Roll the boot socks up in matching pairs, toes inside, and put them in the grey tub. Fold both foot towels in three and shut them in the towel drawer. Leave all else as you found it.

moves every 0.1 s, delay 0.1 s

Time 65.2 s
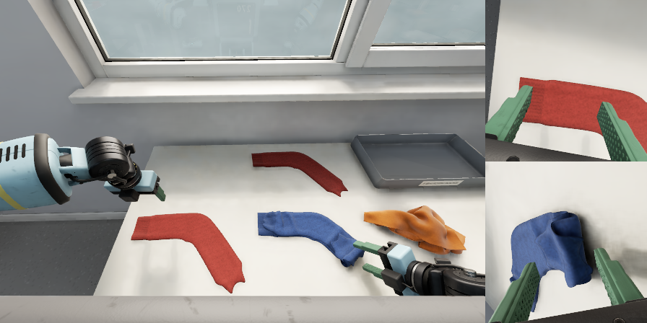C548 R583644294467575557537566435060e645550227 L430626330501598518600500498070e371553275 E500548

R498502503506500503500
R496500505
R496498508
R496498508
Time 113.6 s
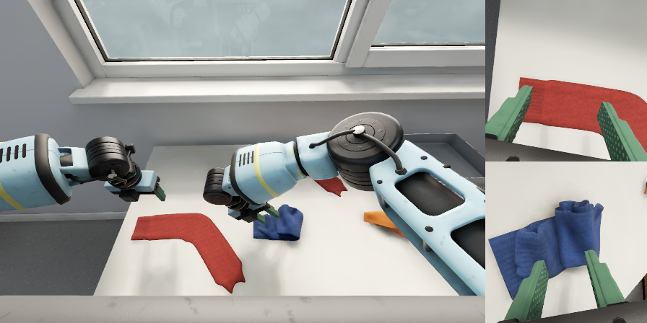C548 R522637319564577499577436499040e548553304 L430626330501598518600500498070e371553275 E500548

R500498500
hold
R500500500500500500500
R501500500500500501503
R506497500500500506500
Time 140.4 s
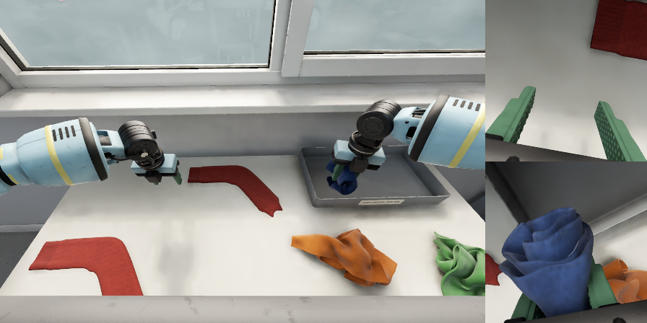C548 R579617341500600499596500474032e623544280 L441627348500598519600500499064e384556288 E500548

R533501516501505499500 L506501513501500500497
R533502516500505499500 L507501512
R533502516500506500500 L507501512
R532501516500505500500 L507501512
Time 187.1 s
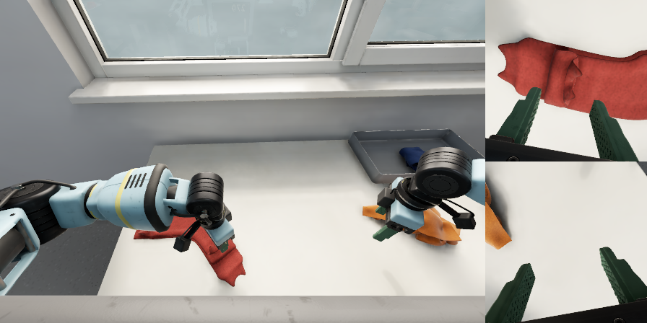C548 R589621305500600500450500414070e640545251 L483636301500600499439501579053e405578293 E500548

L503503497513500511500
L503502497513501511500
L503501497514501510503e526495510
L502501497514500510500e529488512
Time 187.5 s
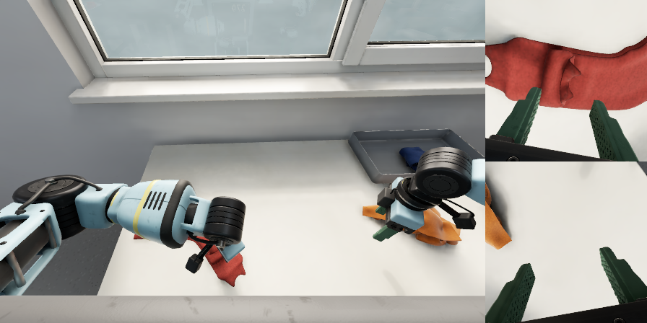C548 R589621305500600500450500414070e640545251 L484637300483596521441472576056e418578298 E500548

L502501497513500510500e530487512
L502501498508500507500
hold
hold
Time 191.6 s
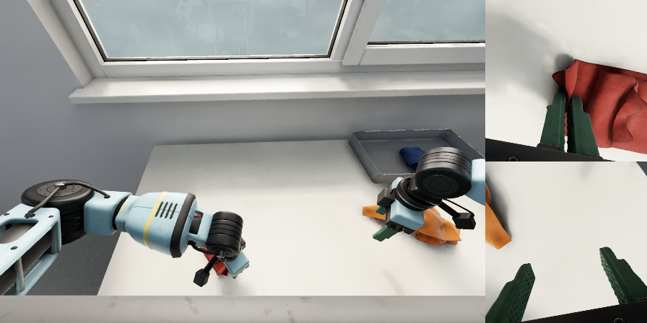C548 R589621305500600500450500414070e640545251 L491652291501600500439500579004e416581296 E500548

hold
hold
L500496499498500498500
L500489499496500497500
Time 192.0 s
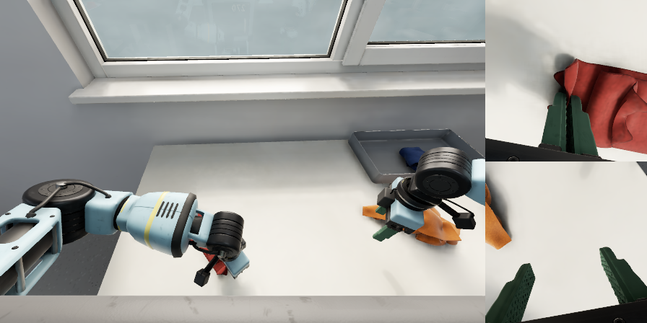C548 R589621305500600500450500414070e640545251 L491652291501600499439501579003e415581296 E500548

L500486500495500496500
L500486500495500496500
L498489502494500495500
L497491504492500494500
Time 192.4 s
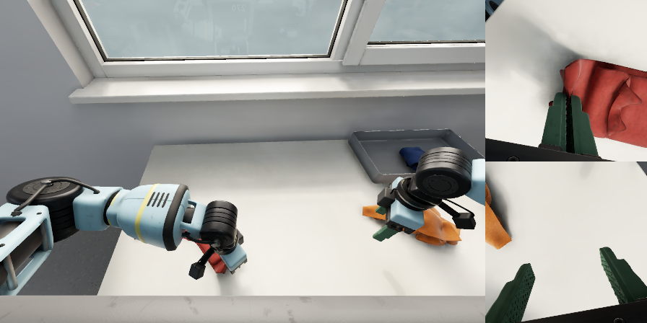C548 R589621305500600500450500414070e640545251 L491646291507599491440511579003e411578295 E500548

L496491506490500493500
L496491506490500493500
L496491505491500492500
L495492505491500493500
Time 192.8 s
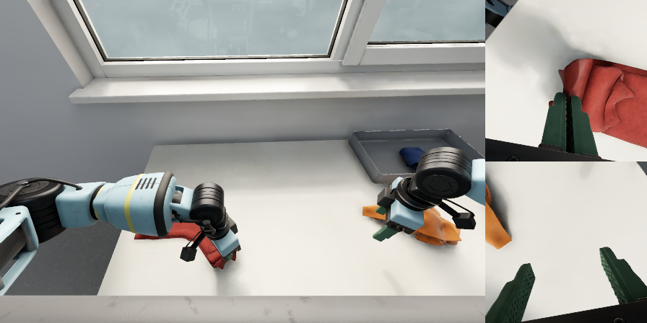C548 R589621305500600500450500414070e640545251 L489643294516596479441526577003e406577294 E500548

L495496506493500494500
L494500507494500495500
L494502508495500496500
L494502508495500496500
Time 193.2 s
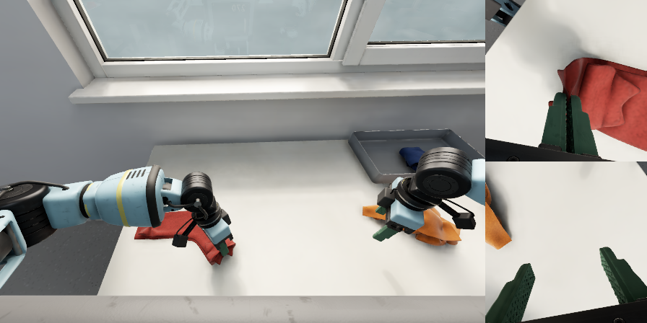C548 R589621305500600500450500414070e640545251 L487641297525592468444540573003e400578291 E500548

L494502508495500496500
L494502508496500497500
L494505507500500501500e499497501
L494508507505500504500e501495503
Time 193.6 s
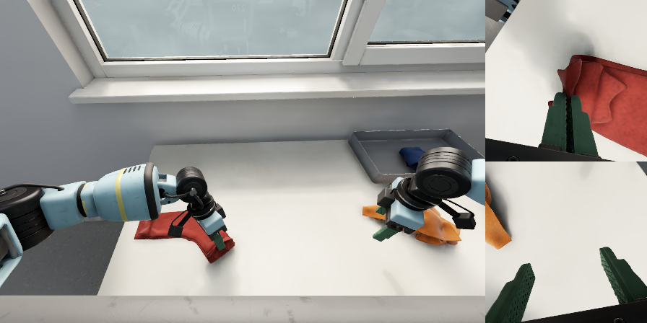C548 R589621305500600500450500414070e640545251 L484642300528589464446546571003e399578290 E500548

L495509507507500506500
L495509506507500506500
L496508504508500506500
L498507502508500506500
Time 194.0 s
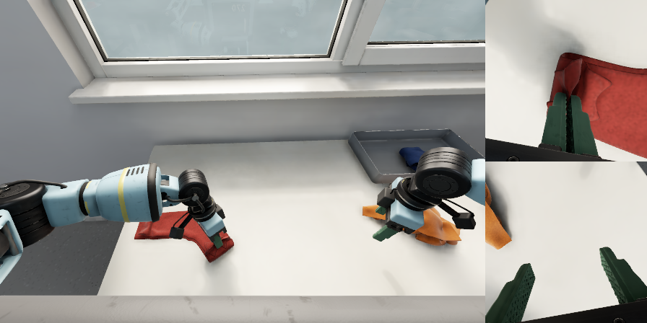C548 R589621305500600500450500414070e640545251 L482646303520595474442532575003e400577292 E500548

L499507501507500506500
L500506501507500505500
hold
L500501501502500501500
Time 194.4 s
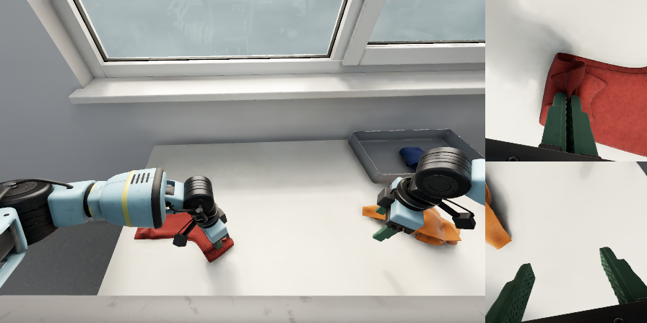C548 R589621305500600500450500414070e640545251 L482649303513598483441522577003e402576293 E500548

hold
hold
L499501500501500501500
L498502501503500503510
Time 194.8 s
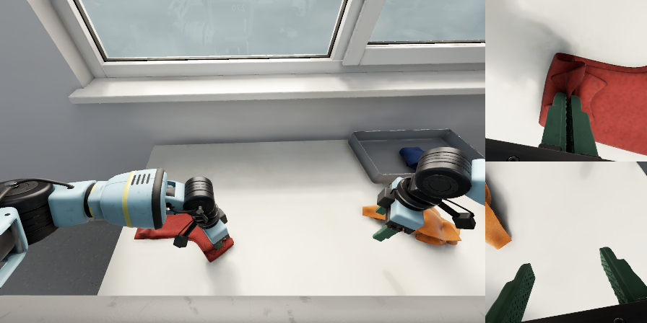C548 R589621305500600500450500414070e640545251 L482649303513598484440521578003e402576293 E500548

L499502501504500503506
L499501501504500503506
L498500502503500503500
L498500503503500503509
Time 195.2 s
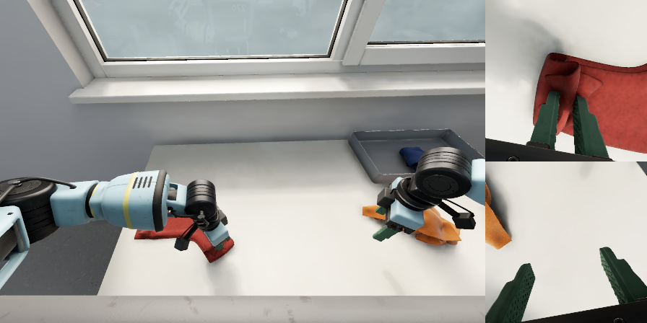C548 R589621305500600500450500414070e640545251 L481649304509599489440514578016e403576294 E500548

L497500504504500503500
L497499504504500503508
L497499503503500503500
L497499504503500503509
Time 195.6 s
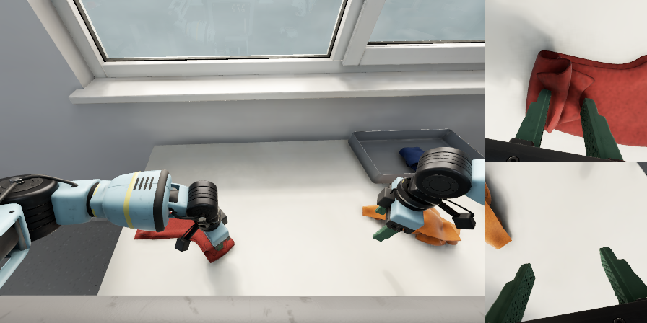C548 R589621305500600500450500414070e640545251 L480649306504600495439506579033e404575294 E500548

L497500504504500503500
L497500504504500503500
hold
hold
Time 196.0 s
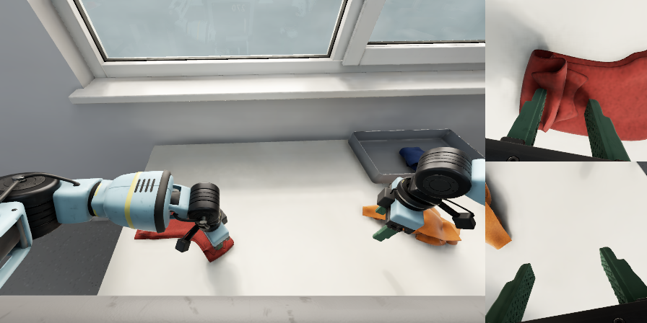C548 R589621305500600500450500414070e640545251 L479649307500600500439500579042e405574295 E500548

L500500500
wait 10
L497500504502500501500
L494499508503500503500
L492499509504500503500
L493499508504500503500
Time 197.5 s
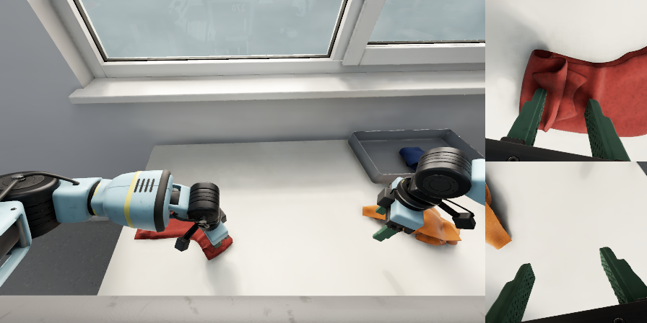C548 R589621305500600500450500414070e640545251 L477648309498600503439496579042e405574295 E500548

L494498508504500503500
L495497507504500503500
L495498506504500503500
L495497506504500503500
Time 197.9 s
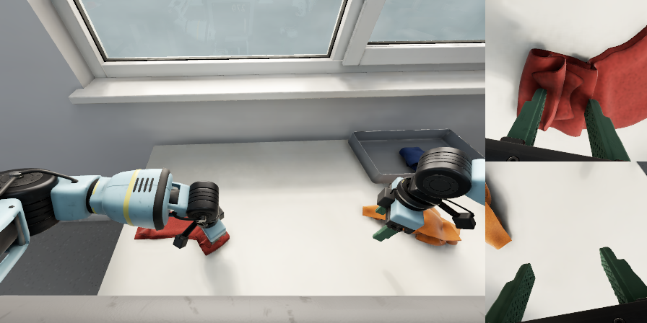C548 R589621305500600500450500414070e640545251 L474648312493599509439489579042e405572296 E500548

L496495506
L496494505502500502500
L496493504502500502500
L497493503502500501500
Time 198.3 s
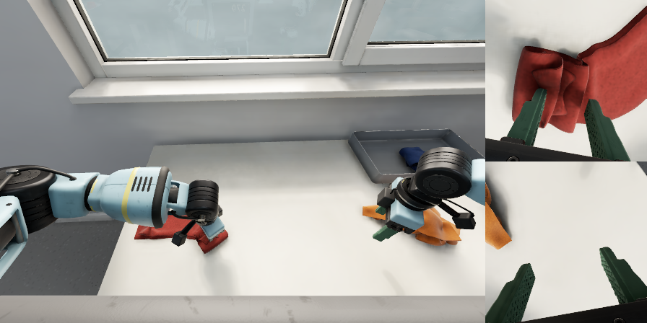C548 R589621305500600500450500414070e640545251 L473646315490599512439485578042e405571296 E500548

L500495500501500501500
L504497496
L506498494
L506498493501500500500
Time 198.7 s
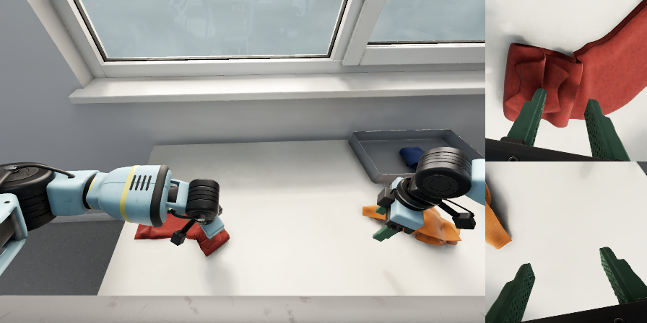C548 R589621305500600500450500414070e640545251 L473644314489598514440482578042e405570297 E500548

L506498492
L505497493e505498503
L505497493
L506498493500500501500
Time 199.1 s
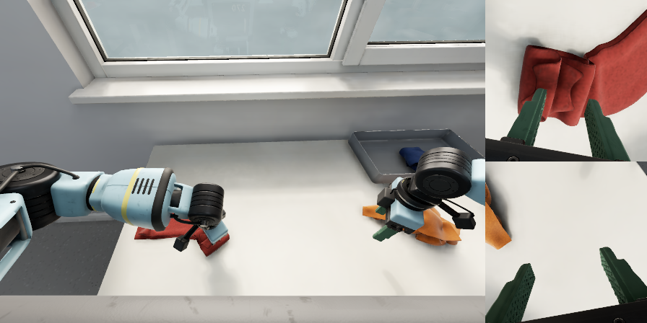C548 R589621305500600500450500414070e640545251 L475642311489598515440481578042e407570298 E500548

L506499493
L505498493
L505498493501500500500
L505498493
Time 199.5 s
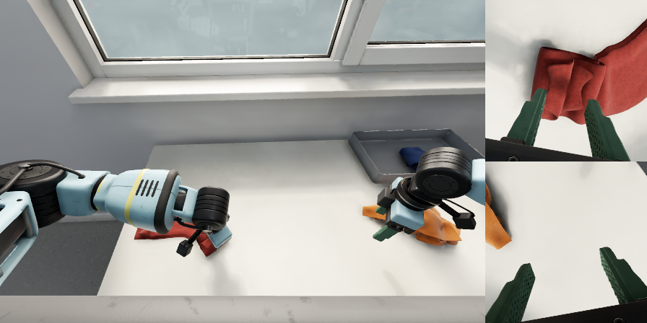C548 R589621305500600500450500414070e640545251 L477641308488598515440481578042e409570298 E500548

L506498493
L506497493
L506497493500500501500
L505498493501500501503
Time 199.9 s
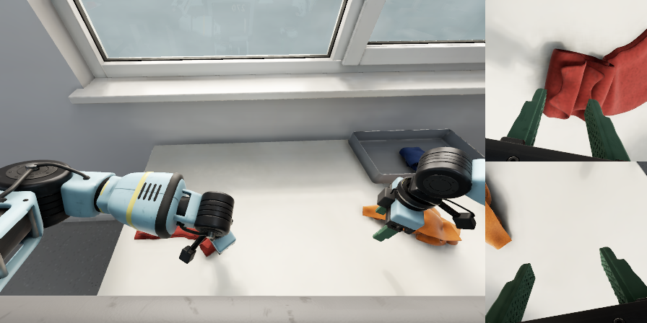C548 R589621305500600500450500414070e640545251 L480640305488598516440480577042e412571299 E500548

L505498493
L505498494
L504499496
hold
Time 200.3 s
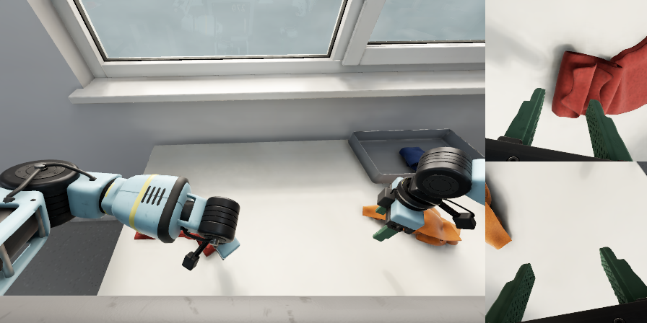C548 R589621305500600500450500414070e640545251 L482639302487598517440479577045e414572299 E500548

L500500500
hold
L499500501501500501503
L499500501505500504500
L500500501509500507500
